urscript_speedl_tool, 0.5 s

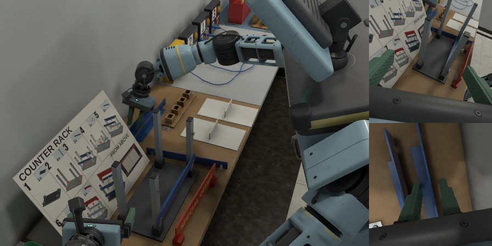R -197 956 1201, -24 94 -24, -92 -14 38, 28. L -183 723 588, 7 40 91, 100 1 -8, 110. Base. Camera 986, 0 62 78, 100 1 0

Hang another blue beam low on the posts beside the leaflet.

speedl(in_tool([0.000, 0.000, 0.001, -0.01, -0.02, 0.00]), a=5) # right
rq_move(249) # right
speedl(in_tool([0.000, 0.000, 0.000, 0.00, 0.00, 0.00]), a=5) # left
rq_move(0) # left
set_base([0.000, 0.000, 0.000])
